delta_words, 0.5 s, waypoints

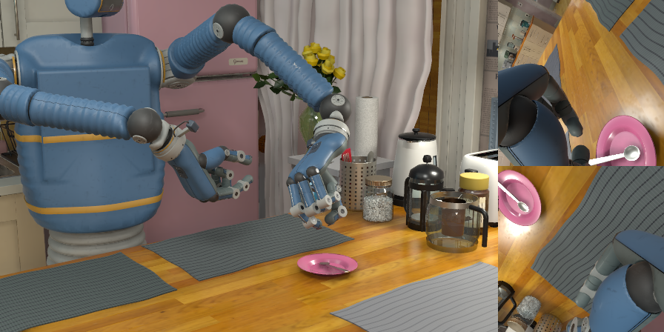R -16 416 1830, 75 2 66, 3 100 -6, 10, tips 26 49 198, 29 100 200, 11 70 120, -18 65 106. L 179 513 1658, 29 89 -36, 73 4 69, 6, tips 30 -52 176, 32 -98 178, 11 -70 119, -18 -64 107. Camera 627, 0 22 98, 100 1 0

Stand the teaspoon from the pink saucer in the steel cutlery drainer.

R right 1 near 1 open 1t500500500i501500500m500500499r500500500 L right 18 down 82 near 22 tipnear 1 cw 2 tipright 1 close 1t500500500i500500501m500500499r500500500
